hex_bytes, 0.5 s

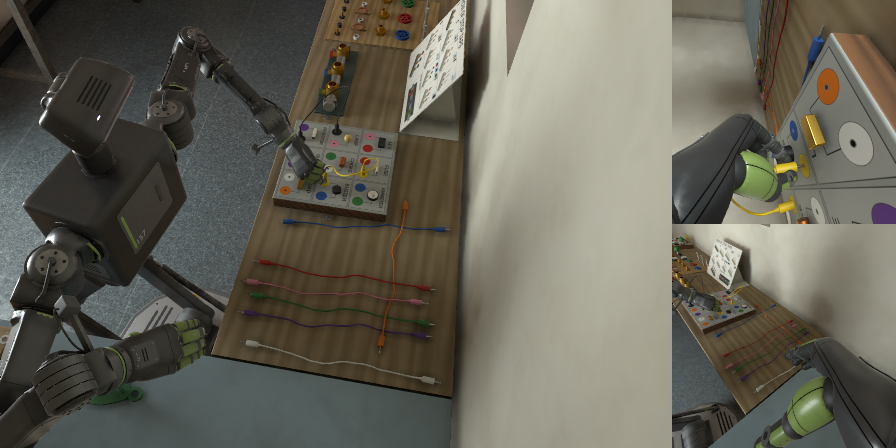R -279 869 382, -16 87 47, 94 -1 34, 96, tips 15 -12 123, 21 106 124, 4 106 125, -13 107 122, -28 104 102. L -12 1180 1020, 72 69 14, -18 -1 98, 1, tips 15 -36 124, 16 -59 126, 7 -45 63, -10 -43 56, -22 -42 51. Base. Camera 1247, 2 81 59, 100 -2 0

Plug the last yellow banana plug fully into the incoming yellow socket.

800800800800800800000800800800800800800800800800800800800800800800808812810800800800FFF80E7B37D680B8457D3800800800800800800800800800800800800
